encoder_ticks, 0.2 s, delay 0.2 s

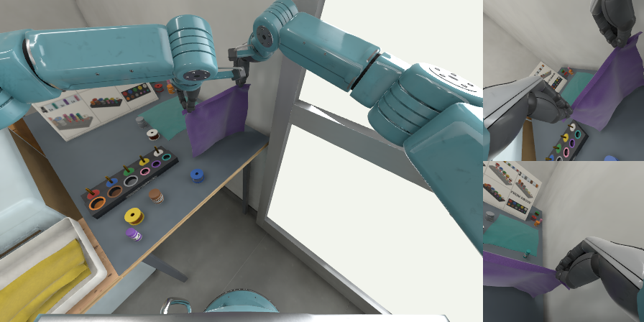R joints 96 7 -77 56 61 -58 35, 691 5 239, 13 13 -98, 94 31 16, 0, tips 14 43 122, 20 53 125, 5 52 123. L joints 106 24 -93 101 53 -104 100, 562 137 239, 13 13 -98, -85 -50 -17, 0, tips 11 -45 124, 21 -45 124, 5 -57 124. Torso joints 307. Base. Head 0 50. Camera 145 0 518, 64 0 -77, 0 -100 0
3143,2131,1173,2686,2744,1386,2446,0,14,43,122,20,53,125,5,52,123,3259,2322,995,3195,2654,865,3191,0,11,-45,124,21,-45,124,5,-57,124,307,0,0,2048,2049,2621

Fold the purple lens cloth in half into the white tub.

3188,2200,1176,2846,2684,1332,2612,0,18,62,113,20,39,118,5,48,121,3353,2338,981,3244,2675,868,3146,0,19,-70,111,19,-30,116,5,-52,122,309,0,0,2048,2048,2621
